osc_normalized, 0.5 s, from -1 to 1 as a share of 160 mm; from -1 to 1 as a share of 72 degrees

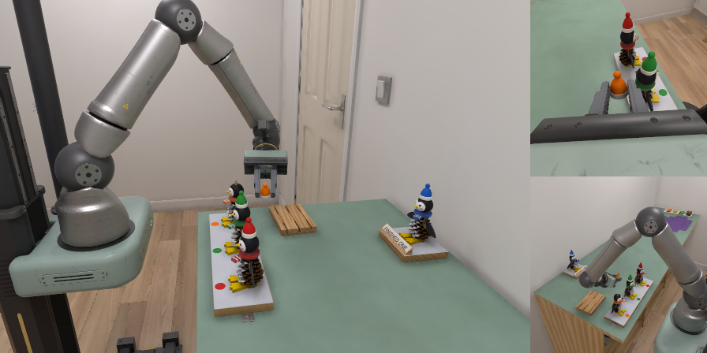R 436 -6 150, -16 -86 -48, -98 18 0, 26. Base. Camera 304 -783 485, 16 92 -35, 99 -17 0

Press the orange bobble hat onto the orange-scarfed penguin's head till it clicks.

[-0.345, 0.556, 0.104, -0.247, 0.054, -0.049, 1.00, 0.000, 0.000, 0.000]
